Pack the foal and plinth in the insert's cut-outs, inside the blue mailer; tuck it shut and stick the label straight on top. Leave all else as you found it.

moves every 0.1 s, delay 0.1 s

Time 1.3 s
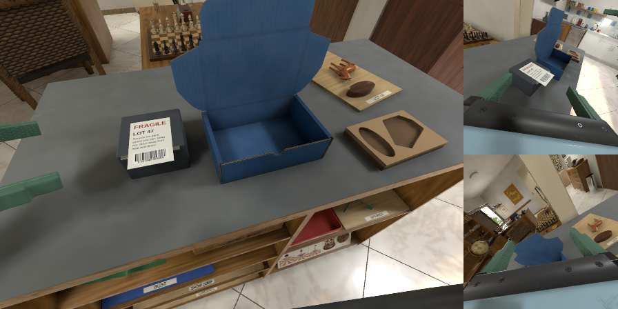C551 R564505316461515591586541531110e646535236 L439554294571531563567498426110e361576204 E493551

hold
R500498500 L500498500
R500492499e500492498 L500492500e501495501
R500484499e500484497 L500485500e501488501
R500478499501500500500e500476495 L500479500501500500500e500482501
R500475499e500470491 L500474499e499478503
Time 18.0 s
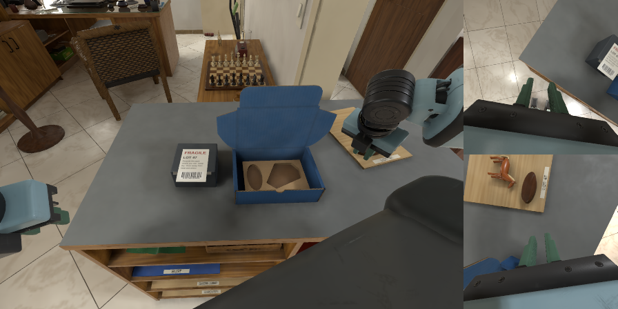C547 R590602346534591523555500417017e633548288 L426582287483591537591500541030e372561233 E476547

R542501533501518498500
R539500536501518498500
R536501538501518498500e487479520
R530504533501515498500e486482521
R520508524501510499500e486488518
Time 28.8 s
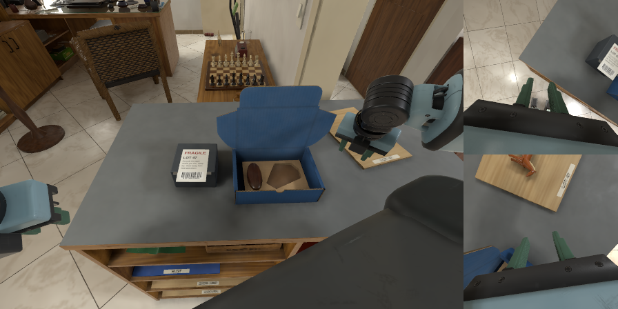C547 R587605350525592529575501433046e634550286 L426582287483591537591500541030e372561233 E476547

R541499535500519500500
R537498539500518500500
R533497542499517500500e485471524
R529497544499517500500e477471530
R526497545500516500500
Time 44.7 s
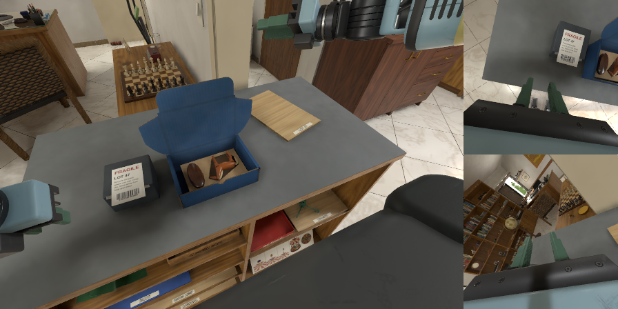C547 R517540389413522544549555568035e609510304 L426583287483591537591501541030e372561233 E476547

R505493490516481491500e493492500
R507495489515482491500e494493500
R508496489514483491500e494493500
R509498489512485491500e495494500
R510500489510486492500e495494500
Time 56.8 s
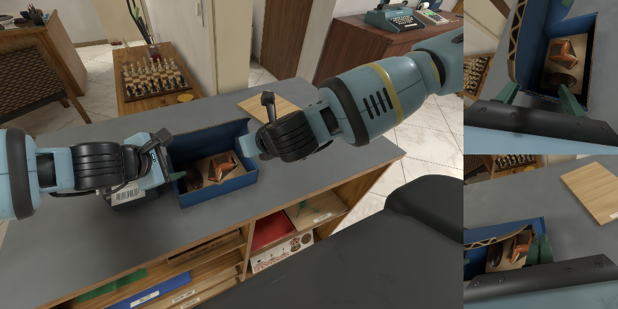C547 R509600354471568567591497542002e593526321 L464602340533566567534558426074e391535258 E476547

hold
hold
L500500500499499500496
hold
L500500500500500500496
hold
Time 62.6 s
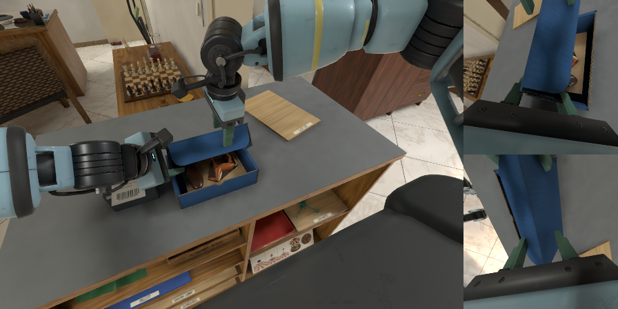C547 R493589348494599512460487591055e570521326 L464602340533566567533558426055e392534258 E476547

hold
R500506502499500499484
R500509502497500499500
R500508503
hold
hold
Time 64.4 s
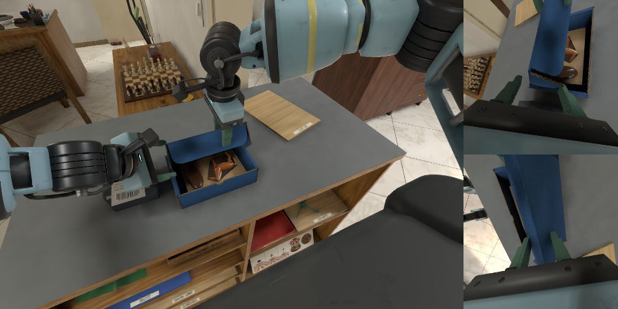C547 R493591348495599509460490591040e569523326 L455598336533567567533558426074e385528249 E476547

R503511494511501504500 L476492474502493509500
R505516490516500507500 L485496471502491513500
R505517490517500508500 L491497472503490514500e498497496
R505517491517500508500 L494497474504489515500e506494505
R504518492517500507500 L495498473504489515500e510494510
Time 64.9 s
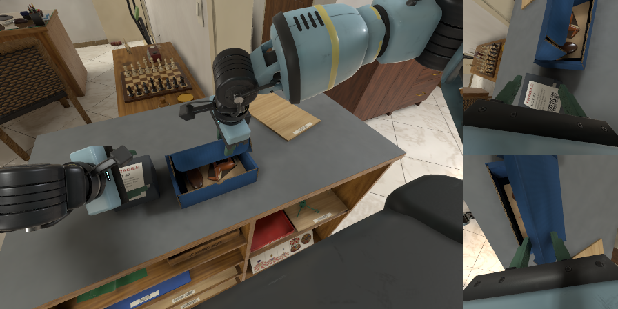C547 R494596345487595530462467587040e575521325 L445595323513568572531567432074e379527243 E476547

R504518493516500507500e505513503 L495497473504489515500e514493514
R503517494514500507500 L495497472504488515500
R502516495513500506500 L495497473504489514500
R502514496512500505500 L496498475503490513500
R501510497508500504500 L497498482502492510500
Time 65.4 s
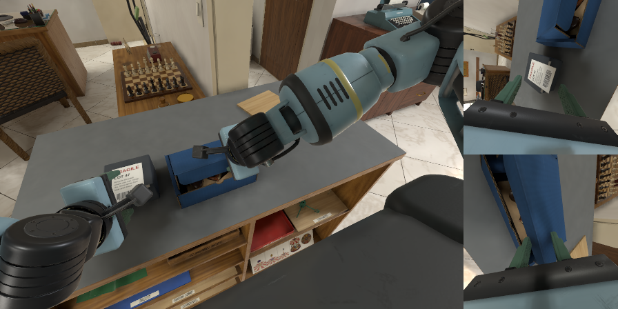C547 R496606341475577558469437571040e576530327 L441594306478560577524580444074e388524252 E476547

L499499492
R500502499501500500500
hold
hold
R501501499492498499505
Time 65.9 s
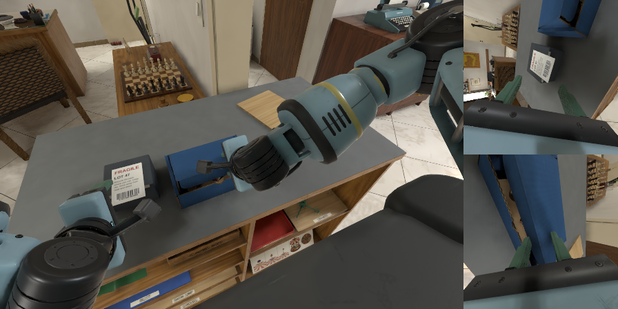C547 R496608340473573563471432567040e576532328 L441593303470557576521582447074e390524254 E476547

R501501498485496498500
R501500499483496499497
R501501498482497499500
R501501498482497499500
R501502498482497500500e509499497
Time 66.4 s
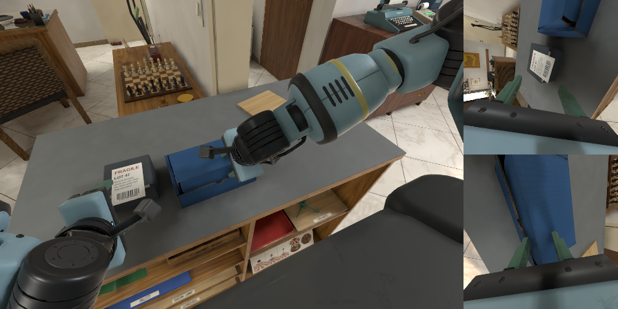C547 R497608339472588539465453581044e582527325 L441593303470557576521582447074e390524254 E476547

R502503498482497500500
R502503498482498500500
R501504498482498500503
R501507498482498500500
R501509499485499501500
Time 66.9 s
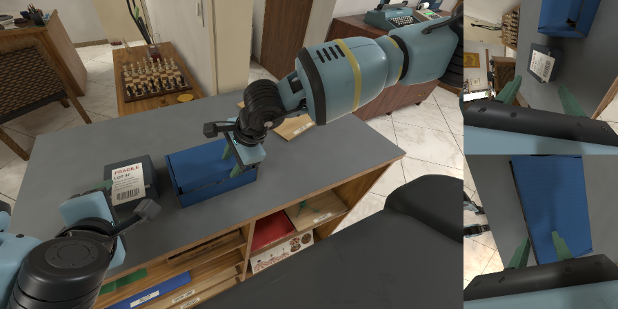C547 R497609338470595510461478590046e585528325 L441593303470558576521582447074e390524254 E476547

R501510499489499501500
R501509499493500501500
R501508499
R501506499499500500500
hold
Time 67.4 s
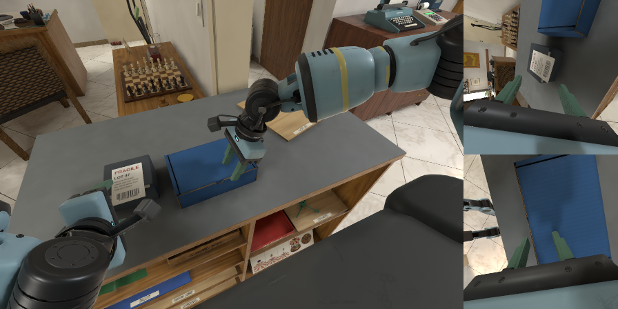C547 R497612337467594493461494592046e585533325 L441593303470558576521582447074e390524254 E476547

hold
hold
R502490498e503500499 L500500500500500500480
R505478499499501500500
R516476510498506501500
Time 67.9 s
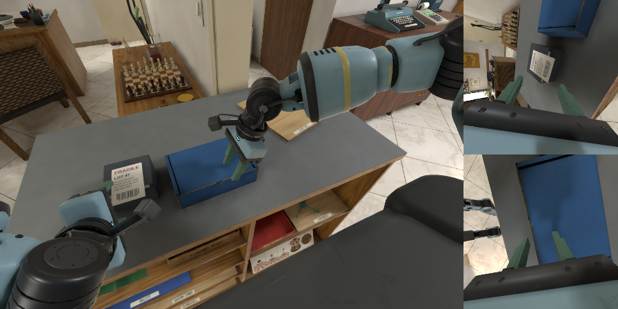C547 R498609337467594492461494592046e586533325 L441593302470558576521582446063e391524254 E476547

R528481522498511502500 L500501501
R536486529497513503500 L499511506e503505504
R537486532497514504500 L498520512e504510507
R537487532498515505500 L496520515
R536487532498515504500e528509484 L495515514
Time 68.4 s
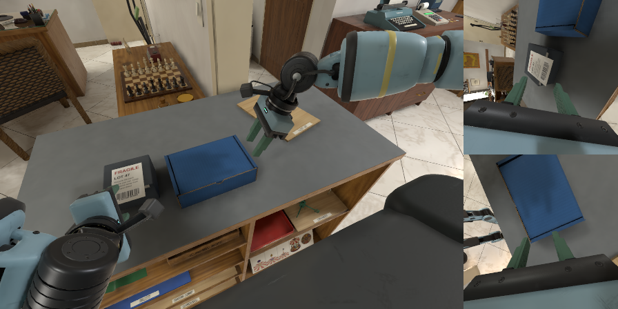C547 R517600352459591497485497599046e604533316 L440600307470557576521582447054e391528256 E476547

R535486531498514504500 L496508509
R534488530498513504500
R527490524499510503500 L500500501
R519494516500507502500
R509497508500504501500
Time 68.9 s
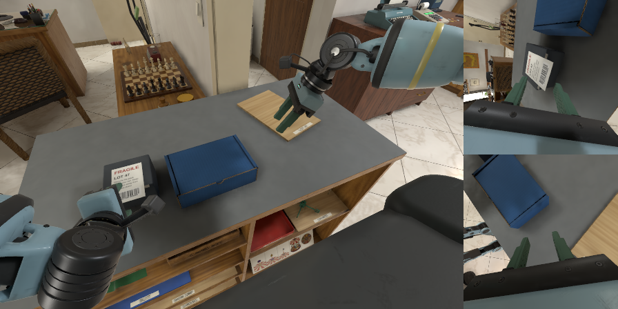C547 R532593365453588503505500600046e612535311 L439601310470557576521582447054e391530256 E476547

R503499503
hold
hold
L498503506500500500511
R500500500 L497507512
L496508513
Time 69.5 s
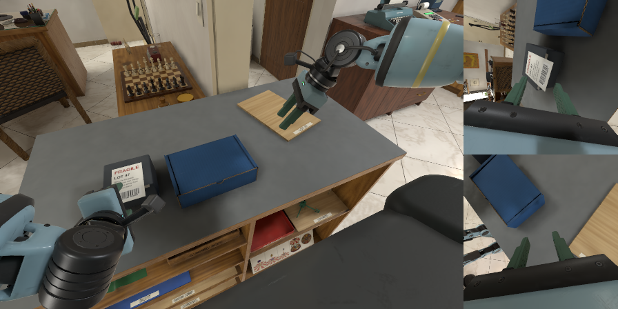C547 R534593367453588504507500600046e614535310 L439602311470557576521582447056e391530256 E476547

L496507511500501500500
L496507510
L497507508
L497506508
L498505507
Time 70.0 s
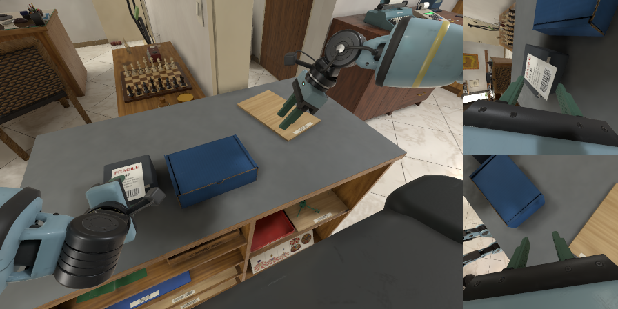C547 R534593367453588504507500600046e614535310 L437606317470557576521582447065e391533257 E476547

L499503504
hold
L500500500
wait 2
L500500500500500500460
L500500500500500500460
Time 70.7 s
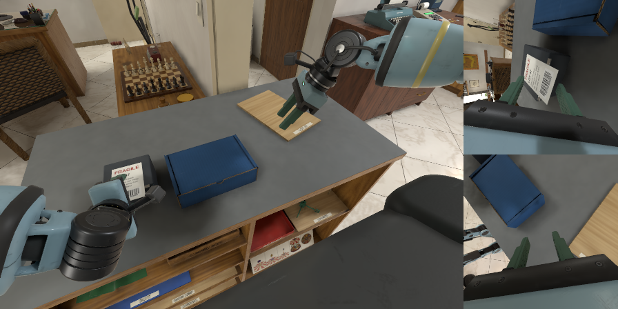C547 R534593367453588504507500600046e614535310 L436607319471557576521582446065e391534257 E476547

L500500500500500500460
L500500500500500500460
L498499503501500501467
hold
L499502503500500500500
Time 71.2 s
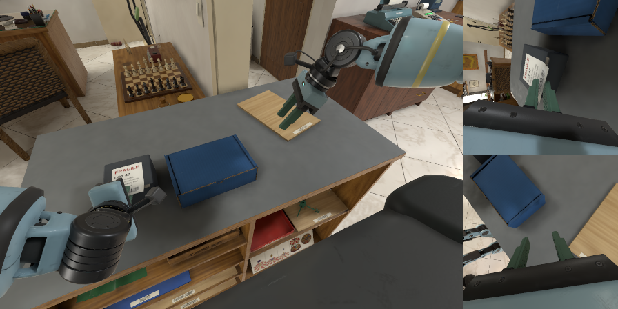C547 R534593367453588504507500600046e613536311 L436607319470557577520582447001e391534257 E476547

L500502502e501498501
Le503498502
hold
hold
R500500501500500500460 L500495502
